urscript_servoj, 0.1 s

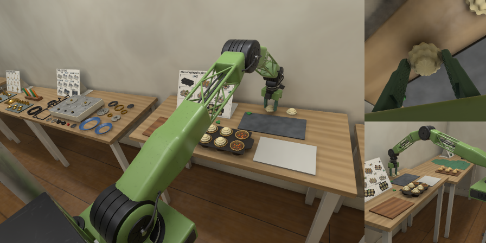R joints 1 71 58 0 52 11, 1116 -20 32, 0 0 -100, -20 -98 0, 55. Torso joints 816. Base. Camera -12 -375 822, 56 59 -58, 62 -77 -18
servoj([0.0179, 1.2306, 1.0078, -0.0032, 0.9028, 0.1895])
rq_move(120)
set_torso([0.816])
set_base([0.000, 0.000, 0.0000])

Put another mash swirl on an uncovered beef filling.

servoj([0.0157, 1.1463, 1.2127, -0.0034, 0.7842, 0.2010])
rq_move(143)
set_base([0.000, 0.000, -0.0001])
